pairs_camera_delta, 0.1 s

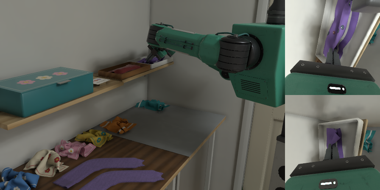R 110 -255 1988, -53 49 69, 70 71 3, 2. L 34 -218 1859, -57 53 63, 66 75 -5, 2. Base. Camera 689, 3 -95 -30

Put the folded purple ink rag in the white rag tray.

R: position x=+1 y=+4 z=+1 grip=-2 | L: position x=+1 y=+4 z=+0 rotation rx=+0.4 ry=-0.5 rz=+0.0 grip=-1 | base forward=+0 left=+0 turn_left=+0.0
